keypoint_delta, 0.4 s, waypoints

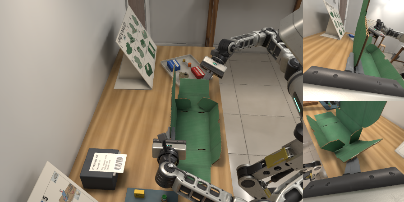R 200 742 982, -57 61 -56, -81 -26 53, 0. L 47 726 693, 12 12 99, 99 -1 -12, 2. Base. Camera 1688, -2 64 77, 100 3 0

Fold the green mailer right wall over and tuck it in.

R490482483521509493512493478 L500499504496509499505509497 B500500500
